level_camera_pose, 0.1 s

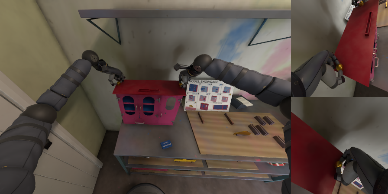R 232 376 514, 0 100 -1, -1 1 100, 9, tips 18 29 107, 18 64 108, 7 43 69, -10 40 61, -21 40 55. L -180 378 534, 0 100 -1, -73 0 -68, 9, tips 17 -30 106, 18 -64 108, 7 -43 69, -10 -40 62, -21 -40 55. Base. Camera 1566, 0 68 73, 100 0 0
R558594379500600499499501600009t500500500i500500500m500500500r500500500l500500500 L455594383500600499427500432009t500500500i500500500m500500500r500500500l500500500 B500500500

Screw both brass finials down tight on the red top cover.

R558594378500600499511501599000t502519490i504481488m500500497r500500497l500500498 L455594384500600499419500441000t501489495i503514493m500500497r500500497l500500498
